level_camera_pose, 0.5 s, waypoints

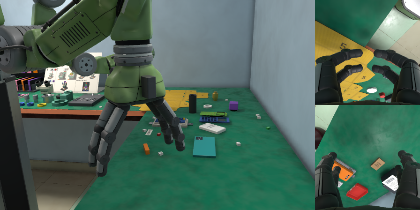R -38 196 411, 0 100 0, 85 0 53, 126, tips 18 -74 147, 18 74 147, -18 74 147, -18 -74 147. L -75 341 1300, -7 99 14, -93 -1 -36, 20, tips 18 19 130, 18 -17 130, -18 -17 130, -18 17 130. Base. Camera 398, -1 27 96, 100 3 0
R490549353500600500585500553126t500500500i500500500m500500500r500500500 L481585575493599514407499464020t500500500i500500500m500500500r500500500 B500500500

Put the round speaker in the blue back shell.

L439586605486599509442499419021i500499501m500499501r500501501
